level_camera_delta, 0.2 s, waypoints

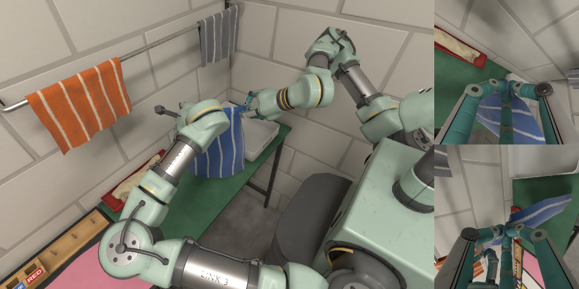R 74 461 591, -61 62 49, 6 66 -75, 0, tips 0 -10 144, 5 4 142, -5 3 142. L -118 461 551, -38 59 71, -17 -80 58, 0, tips 0 9 143, 6 -3 142, -5 -3 141. Base. Camera 1625, -2 72 70, 100 3 0

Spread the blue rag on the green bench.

R502500490490507505528t500525483i472483474m527484475 L499501515497511501526t500477485i473515475m526516476
